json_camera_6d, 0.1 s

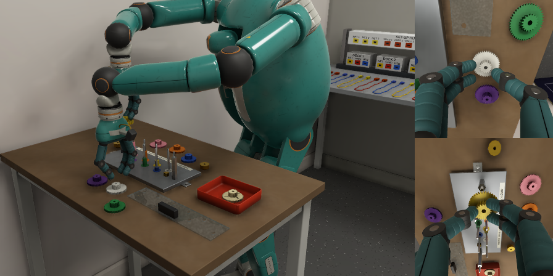R -248 -69 1233, 1 93 36, 67 -27 69, 11, tips 0 -17 146, 12 11 146, -12 11 147. L -233 86 1056, 2 93 36, -67 28 -69, 21, tips 0 19 146, 12 -19 147, -12 -19 147. Base. Camera 506, 0 -94 -35
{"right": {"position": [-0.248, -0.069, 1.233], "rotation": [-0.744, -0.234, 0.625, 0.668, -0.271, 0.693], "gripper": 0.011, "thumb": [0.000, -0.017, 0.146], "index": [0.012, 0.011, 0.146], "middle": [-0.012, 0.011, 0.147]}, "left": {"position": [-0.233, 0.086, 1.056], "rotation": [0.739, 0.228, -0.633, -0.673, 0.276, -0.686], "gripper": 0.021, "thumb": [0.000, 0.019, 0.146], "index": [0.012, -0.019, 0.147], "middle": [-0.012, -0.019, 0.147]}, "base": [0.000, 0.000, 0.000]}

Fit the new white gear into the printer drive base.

{"right": {"position": [-0.248, -0.069, 1.233], "rotation": [-0.744, -0.233, 0.626, 0.668, -0.271, 0.693], "gripper": 0.000, "thumb": [0.000, -0.009, 0.143], "index": [0.012, 0.004, 0.143], "middle": [-0.012, 0.007, 0.145]}, "left": {"position": [-0.238, 0.090, 1.058], "rotation": [0.740, 0.231, -0.632, -0.673, 0.270, -0.689], "gripper": 0.021, "thumb": [0.000, 0.019, 0.146], "index": [0.012, -0.019, 0.147], "middle": [-0.012, -0.019, 0.147]}, "base": [0.000, 0.000, 0.000]}
